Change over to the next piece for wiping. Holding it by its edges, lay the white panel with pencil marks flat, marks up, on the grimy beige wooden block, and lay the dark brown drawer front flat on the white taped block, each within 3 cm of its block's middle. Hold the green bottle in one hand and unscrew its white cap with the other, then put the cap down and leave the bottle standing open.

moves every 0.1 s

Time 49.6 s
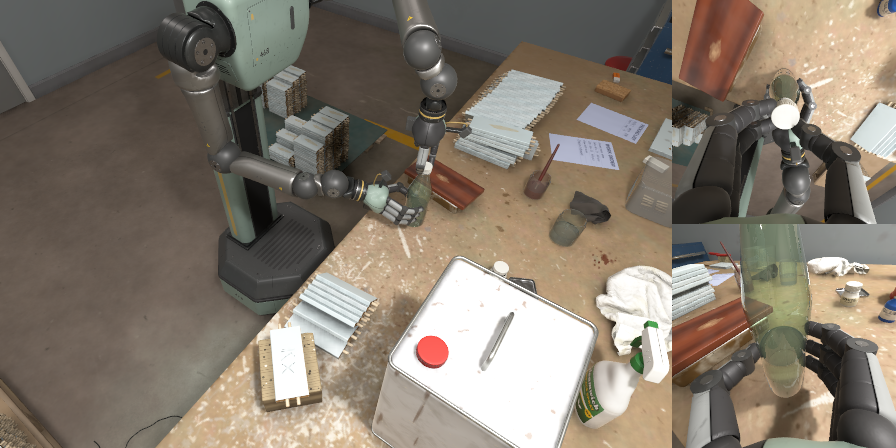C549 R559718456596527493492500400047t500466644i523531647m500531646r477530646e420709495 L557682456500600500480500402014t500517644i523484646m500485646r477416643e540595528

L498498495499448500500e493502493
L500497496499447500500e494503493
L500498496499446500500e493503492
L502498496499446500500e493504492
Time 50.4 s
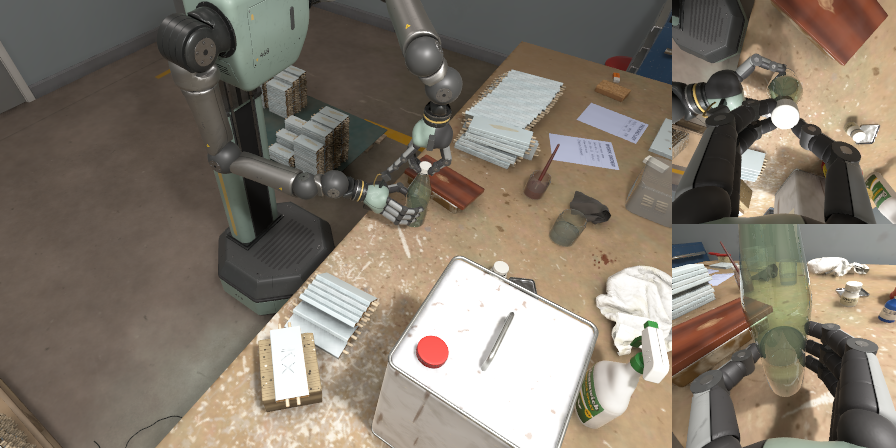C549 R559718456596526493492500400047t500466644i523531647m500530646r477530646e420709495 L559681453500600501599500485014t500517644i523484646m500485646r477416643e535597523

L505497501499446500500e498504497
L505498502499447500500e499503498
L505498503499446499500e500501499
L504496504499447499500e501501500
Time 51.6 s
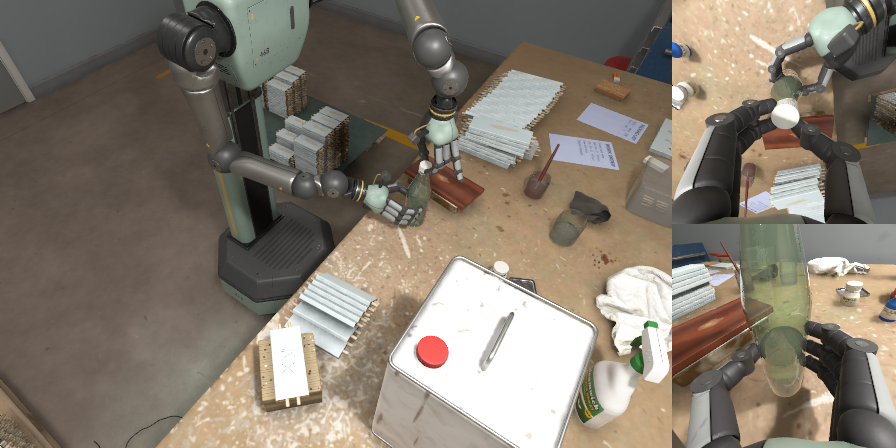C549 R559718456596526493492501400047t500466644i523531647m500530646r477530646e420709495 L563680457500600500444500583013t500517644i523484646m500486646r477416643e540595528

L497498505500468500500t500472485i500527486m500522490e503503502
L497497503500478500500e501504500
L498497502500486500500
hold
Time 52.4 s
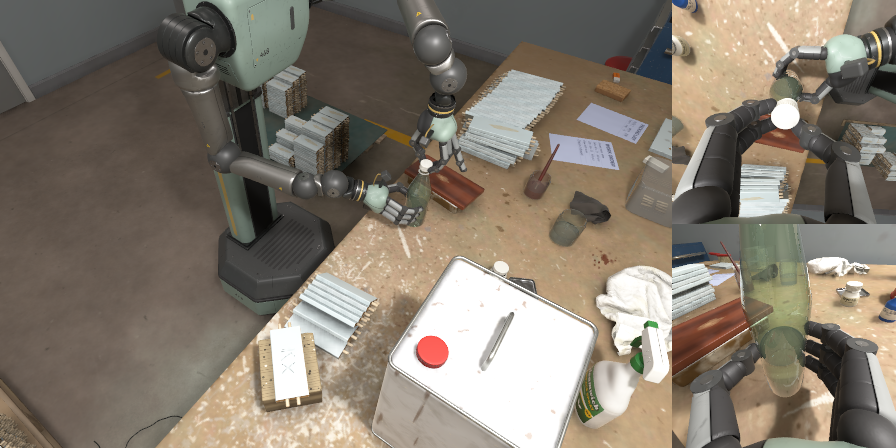C549 R559718456596526493492500400047t500465644i523531647m500530646r477530646e420709495 L562679458500600500417500556014t500517644i523484646m500486646r477416643e541595529

L499491501
L499486501e494491499
L499484502e493487500
L502485506e497490503
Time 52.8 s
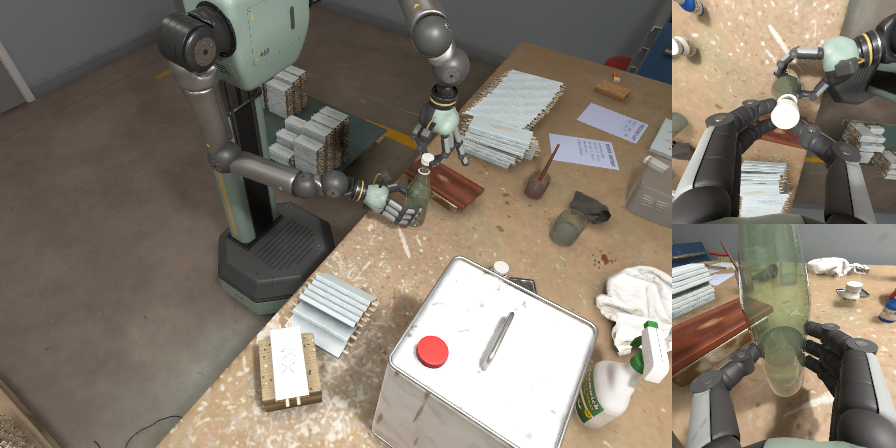C549 R559718456596526493492500400047t500465644i523531647m500530646r477530646e420709495 L562673458500600500417500556013t500517644i523484646m500486646r477416643e539591529

L507489511499500500500e505493509
L516494520498501500500e517494521
L525499529497501500500e525495531
L530506536497500500500
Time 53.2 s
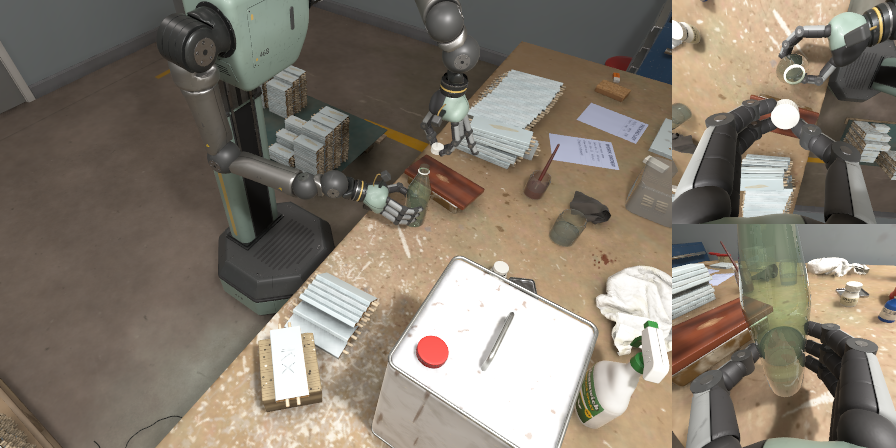C549 R559718456596526493492500400047t500465644i523530647m500530646r477530646e420709495 L571672467500600497418502557013t500517644i523484646m500486646r477416643e546588538

L531513538
L530519537499500500500
L528523536
R499499500 L527526535501500499500
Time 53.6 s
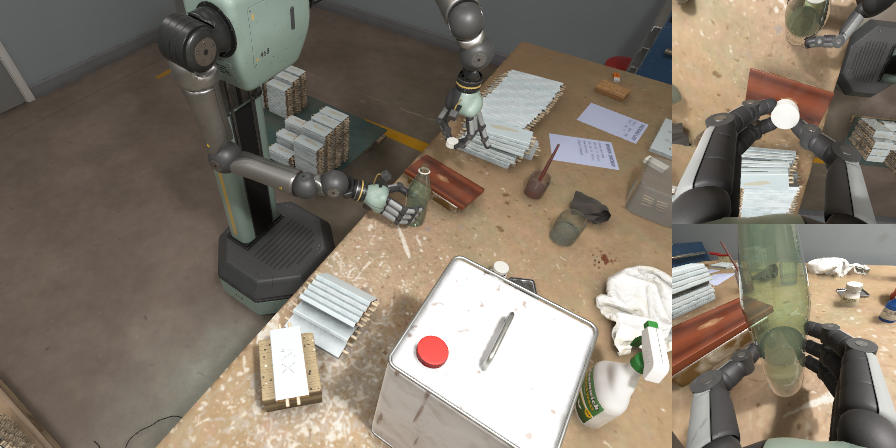C549 R559718456596526493492500400047t500465644i523530647m500530646r477530646e420709495 L584681483500600495417503556013t500517644i523484646m500486646r477416643e557591553

L526528535
L525530534501499500500
L523531532501499500500
L522533531502499500500
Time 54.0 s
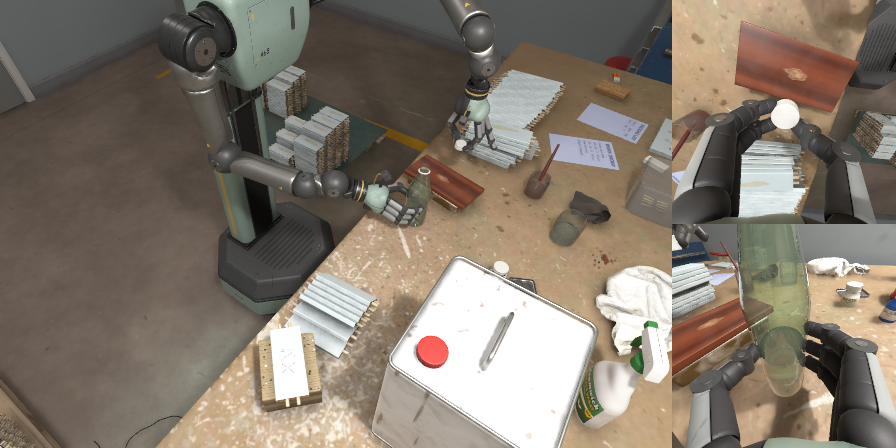C549 R559718456596526493492500400047t500465644i523530647m500530646r477530646e420709495 L595695497500600497417502556013t500517644i523484646m500486646r477416643e564598562

L520536529502500500500
L517538524
L513541520501500500500e507532503
L508540514e505533500
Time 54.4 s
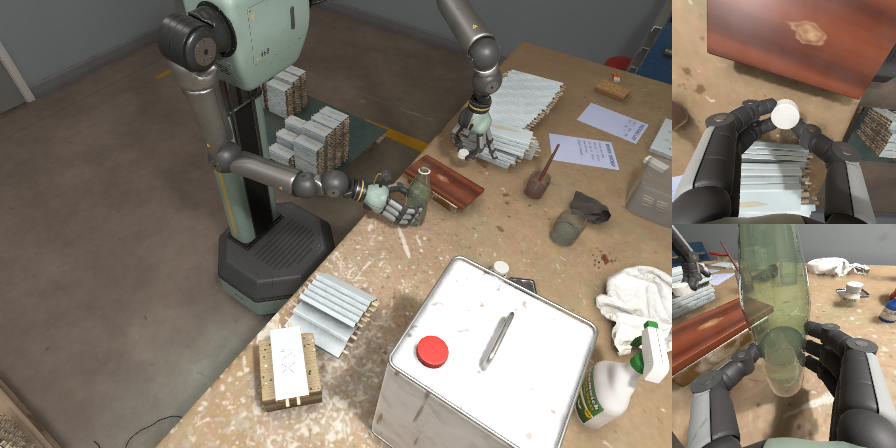C549 R559718456596526493492500400047t500465644i523530647m500530646r477530646e420709495 L603713507499600499417500555013t500517644i523484646m500486646r477416643e567609566

L503536508e502528497
Re502500499 L500529504500501499500e500520493
L500524502
L499517501t500472486i500528485
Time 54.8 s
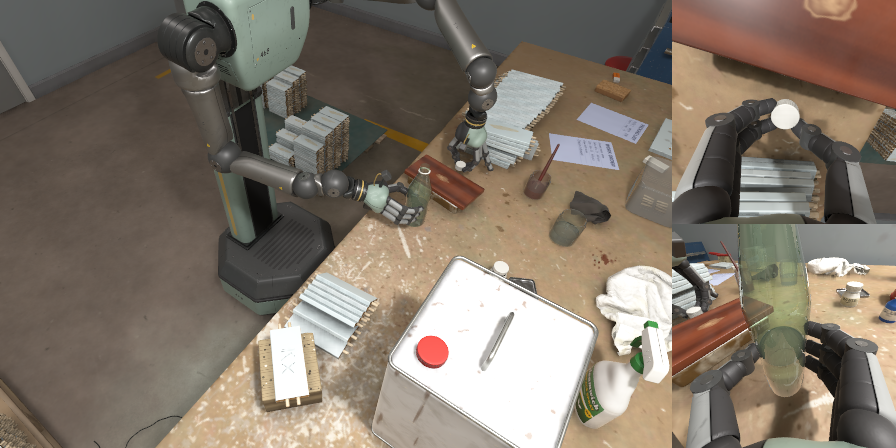C549 R559718456596526493492500400047t500465644i523530647m500530646r477530646e420709495 L604725509500600500417500556013t500517644i523484646m500486646r477416643e568618565

L498511501
L499505500
hold
hold
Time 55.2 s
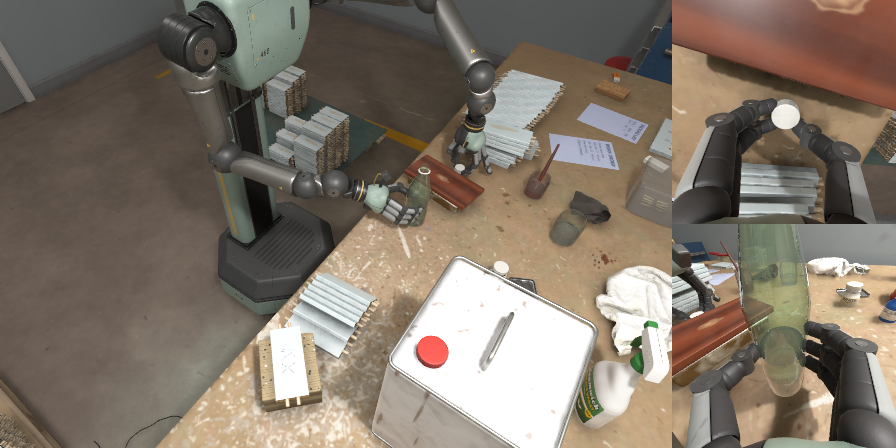C549 R559718456596526493492500400047t500465644i523530647m500530646r477530646e420709495 L604728508500600499417500556014t500517644i523484646m500486646r477416643e568620565

hold
L498500501
L497502500501499500500
L497503500
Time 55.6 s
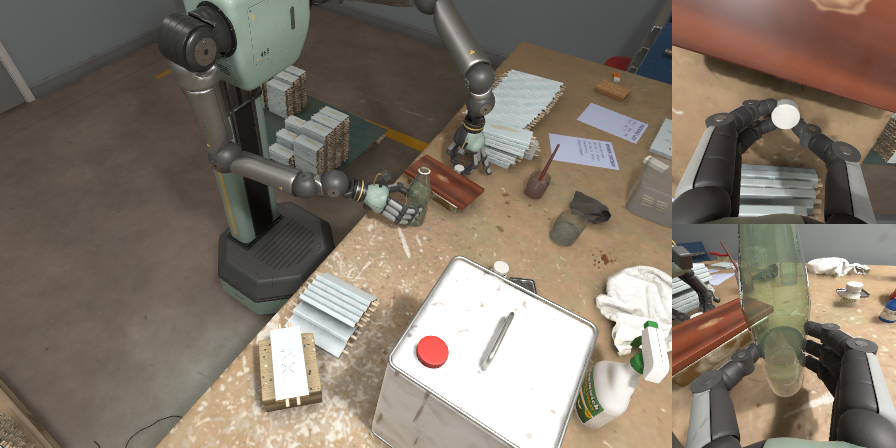C549 R559718457596526493492500400047t500465644i523530647m500530646r477530646e420709495 L603729508500600500417500556014t500517644i523484646m500486646r477416643e568621565

L497504500
L499504501
L499504500
L499504500
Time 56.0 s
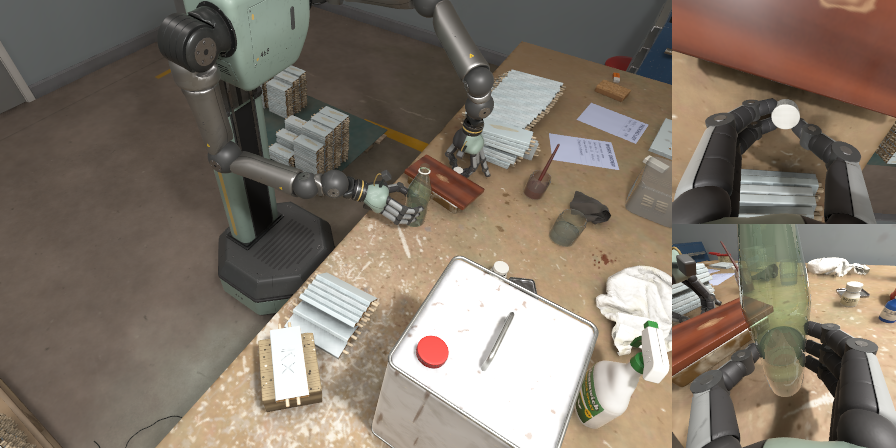C549 R559718456596526493492500400047t500465644i523530647m500530646r477530646e420709495 L603731508500600500417500555014t500517644i523484646m500486646r477416643e568622564

L499504500
L499504501
L498504501
L499498500
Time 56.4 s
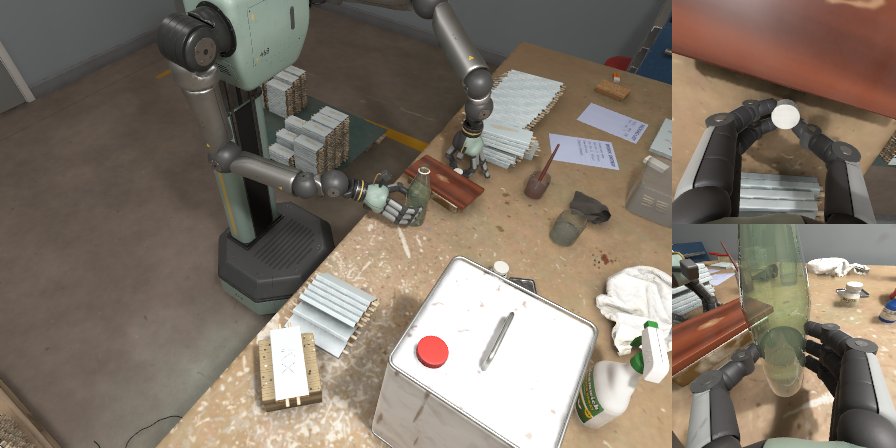C549 R559718456596526493492500400047t500465644i523530647m500530646r477530646e420709495 L603732508500600500417500555014t500517644i523484646m500486646r477416643e567624563

L498498501
L499498500
hold
hold
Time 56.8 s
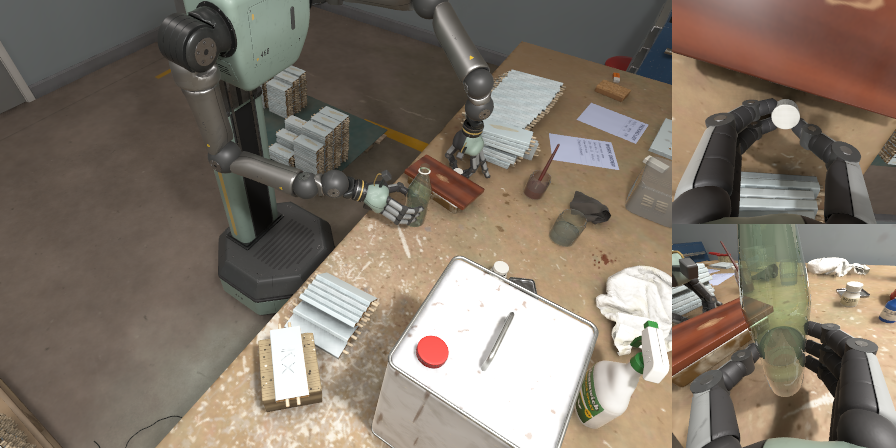C549 R559718456596526493492500400047t500465644i523530647m500530646r477530646e420709495 L603732508500600500417500555014t500517644i523484646m500486646r477416643e567623563

hold
Rt500523495i500486496m500487498r500487497 L498498501t500477489i500523488m500517492r500495497
Rt500509499i500494499m500495499r500495499 L498499501t500491497i500509497m500507498r500498499
Rt500500499i500501500m500501500r500501500 Lt500501500i500500501m500500501r500501500
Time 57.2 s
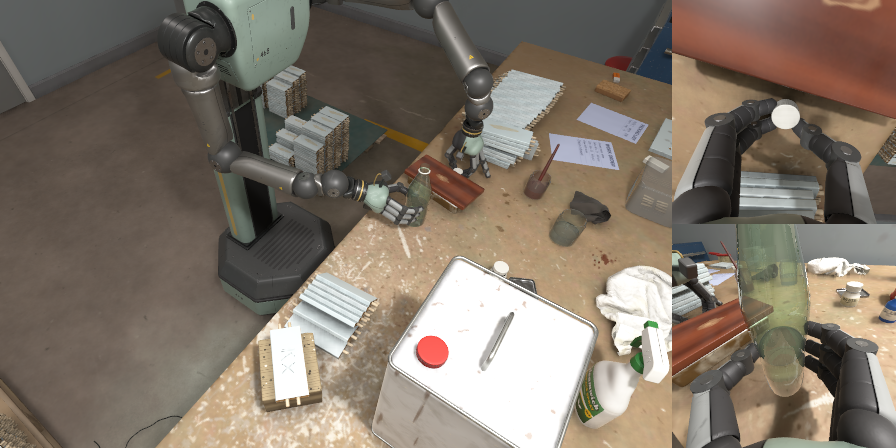C549 R559718456596526493492500400049t500464644i523531647m500531646r477530646e420709495 L603732508500600500417500555016t500518644i523483646m500485646r477414642e568623564

Rt500500499 Li500499500m500499500r500502501
Ri500501500m500501500
Rt500501500r500501500 L499498500t500500499i500500499m500500499
Rt500499500i500502500m500502500r500502500 L499493501t500502500i500498500m500497500r500496498
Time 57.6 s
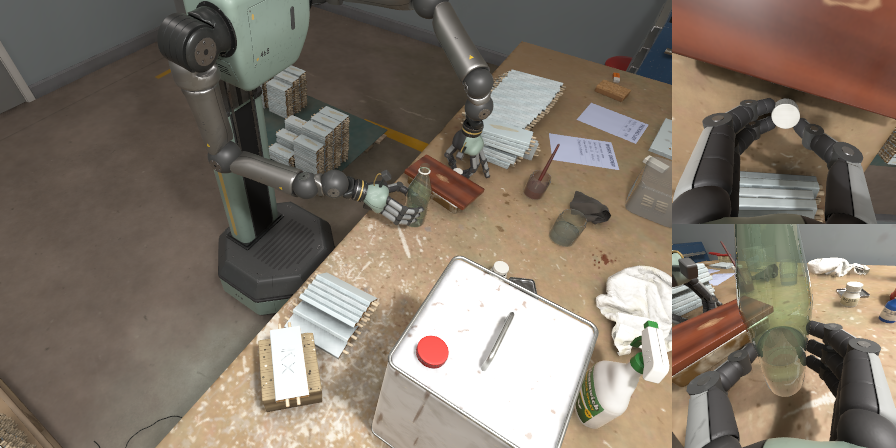C549 R559718456596526493492500400054t500461644i523533647m500533646r477532647e420709495 L603732508500600500417500555019t500520644i523481646m500484646r477416643e568623564

Rt500496501i500507500m500507500r500508500 L499488501t500507500i500494500m500491500r500493495
Rt500491501i500512500m500512500r500513500 L499480501t500512500i500488500m500486500r500489493
Rt500487501i500513500m500513500r500513500 L499472501t500513500i500487500m500487500r500491493
Rt500488500i500512500m500512500r500512500 L498463504t500512500i500488500m500488500r500489492
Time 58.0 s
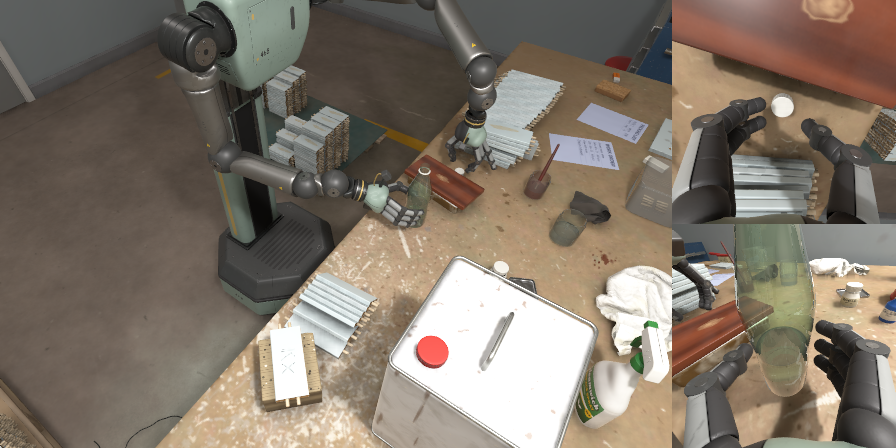C549 R559718456596526493492500400076t500452645i523546647m500545647r477545647e420709495 L603722509500600500417500556043t500531645i523469646m500470646r477406636e568619566

R498499500t500489500i500510500m500511500r500510500 L497460509i500493500r500491493
R493498501t500492500i500508500m500509500r500509500 L496462513e501476515
R487496502t500495500 L496468514r500497497e500478514
R479494501t500498500 L497477512
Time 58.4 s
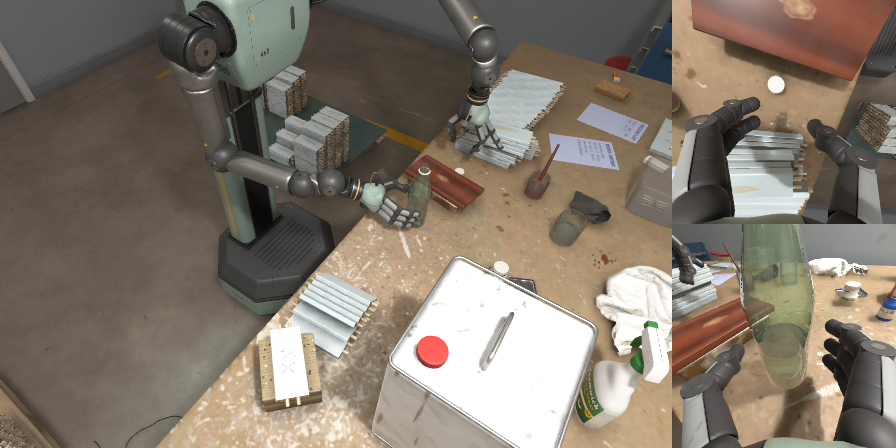C549 R555717457596526493492500400094t500443645i523554647m500555647r477555647e418709496 L602707514501600500417500556054t500537644i523465646m500465646r477399631e569608574

R472492501 L497486508r500499499
R464490502 L498493504r500496497
R459488503
R461489502 Lr500498498
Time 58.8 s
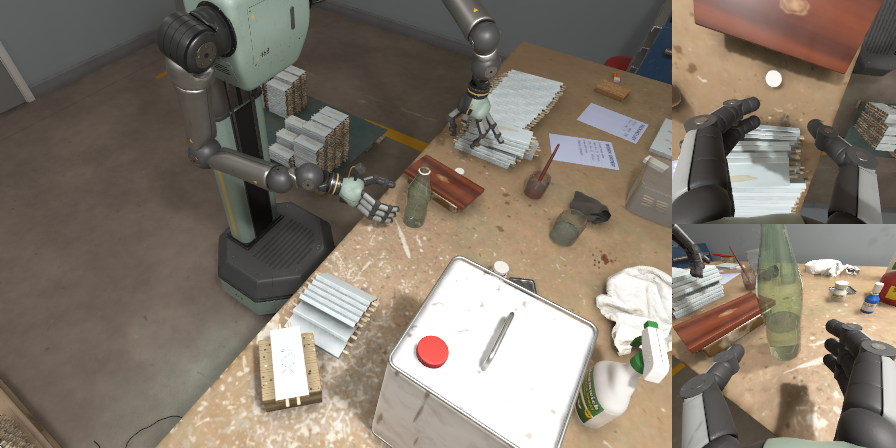C549 R540712458596526492492500400095t500443645i523555647m500555647r477556647e405708499 L602704516500600500417500556055t500537644i523465646m500464646r477397629e569606576

R466490502
R475492502
R484495502 L499499500
R492497501
